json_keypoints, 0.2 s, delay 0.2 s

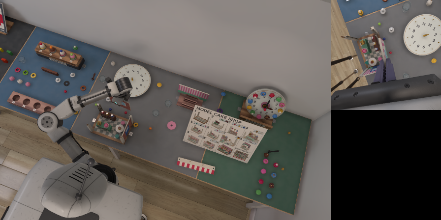R 664 120 253, 2 24 -97, 100 -7 0, 3. Base. Camera 185 -263 1643, 34 9 -94, 34 -94 3
{"arm": {"points": [661.6, 91.8, 369.2, 652.3, 120.9, 252.6, 675.6, 119.2, 252.7]}, "base": [0.0, 0.0, 0.000]}

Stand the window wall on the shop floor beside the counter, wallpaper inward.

{"arm": {"points": [633.9, 123.0, 371.9, 635.4, 153.1, 255.3, 654.3, 145.5, 255.4]}}
